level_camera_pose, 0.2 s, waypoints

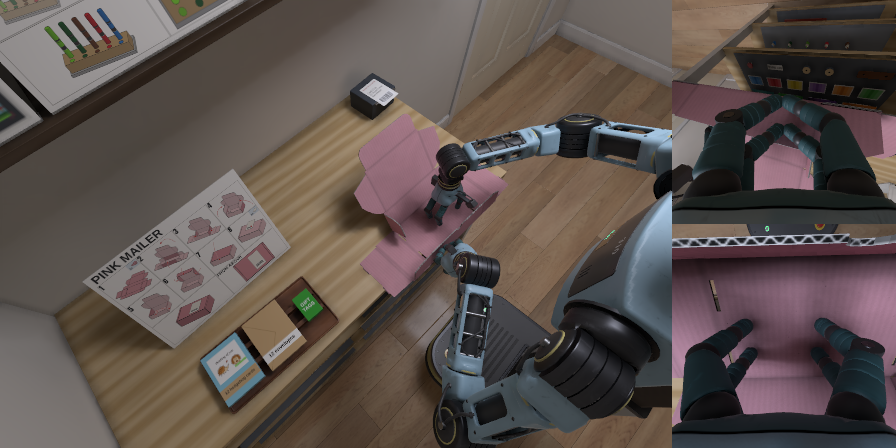R 247 954 517, 8 99 -8, -75 0 -67, 63, tips 18 -40 131, 19 40 131, -19 40 131, -19 -40 131. L 233 922 360, -3 86 51, -78 29 -55, 0, tips 19 5 130, 19 -9 131, -19 -7 131, -19 7 130. Base. Camera 1774, -7 89 45, 100 8 0
R562739379508599492425500433063t500500500i500500500m500500500r500500500 L558730340497586551422529445000t500500500i500500500m500500500r500500500 B500500500

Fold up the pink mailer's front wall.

R562741379510599490426500433063m500500501r500498501 L553730346508588546425536445001t500498499i500503499m500503499r500497499
